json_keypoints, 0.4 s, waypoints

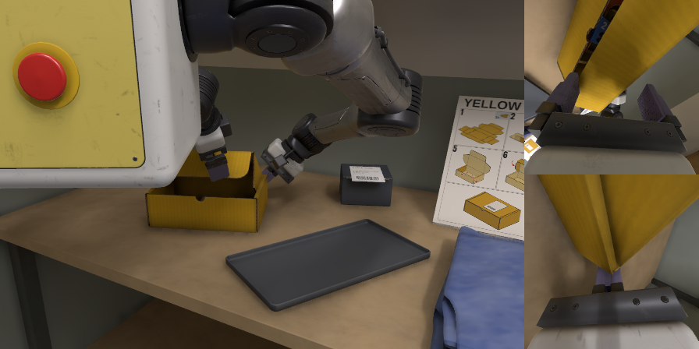R 626 -214 56, 8 70 -71, 8 70 71, 0. L 461 -115 171, 62 -7 -78, 76 33 56, 94. Base. Camera -416 -222 417, 95 1 -31, 0 -100 -1
{"right": {"points": [616.3, -297.6, 140.9, 625.1, -220.6, 48.8, 626.8, -206.5, 62.9]}, "left": {"points": [386.6, -106.1, 265.0, 503.7, -96.0, 203.1, 417.5, -134.0, 138.9]}, "base": [0.0, 0.0, 0.000]}

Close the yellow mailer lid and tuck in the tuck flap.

{"right": {"points": [614.1, -296.1, 139.5, 622.6, -219.1, 47.3, 624.2, -205.0, 61.4]}, "left": {"points": [435.9, -111.5, 246.2, 537.1, -99.3, 160.9, 439.1, -136.1, 115.7]}, "base": [-0.1, 0.1, 0.001]}
